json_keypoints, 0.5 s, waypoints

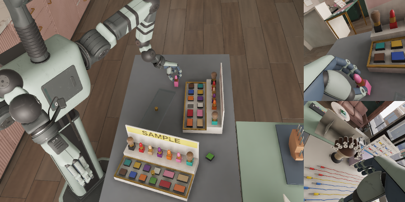R 462 -187 449, 0 0 -100, 100 0 0, 81, tips 13 -10 103, 18 89 104, 3 90 105, -11 90 102. L 186 556 51, 36 -9 -93, -23 -97 0, 24, tips 13 -21 104, 20 -59 105, 5 -58 105, -8 -34 55. Base. Camera 938 -328 1120, -51 47 -72, 75 65 -10
{"right": {"points": [462.5, -186.5, 569.1, 412.0, -186.6, 449.1, 512.6, -186.6, 449.0], "thumb": [12.5, -10.3, 103.3], "index": [17.8, 89.0, 104.3], "middle": [3.3, 89.6, 105.3], "ring": [-10.6, 89.9, 102.2]}, "left": {"points": [142.3, 566.5, 162.9, 180.5, 534.6, 51.5, 190.8, 577.4, 51.5], "thumb": [12.6, -21.5, 104.1], "index": [19.7, -58.5, 105.0], "middle": [5.3, -57.8, 105.1], "ring": [-8.1, -33.8, 54.9]}, "base": [0.0, 0.0, 0.000]}

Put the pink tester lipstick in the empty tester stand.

{"right": {"points": [462.3, -186.5, 569.0, 411.9, -186.5, 449.1, 512.5, -186.6, 449.0]}, "left": {"points": [143.1, 565.6, 161.8, 181.1, 532.7, 50.3, 191.8, 577.5, 50.3], "thumb": [12.6, -19.7, 104.1], "index": [19.7, -57.9, 105.2], "middle": [5.3, -59.3, 105.1], "ring": [-8.1, -33.8, 56.0]}, "base": [0.1, 0.1, 0.000]}
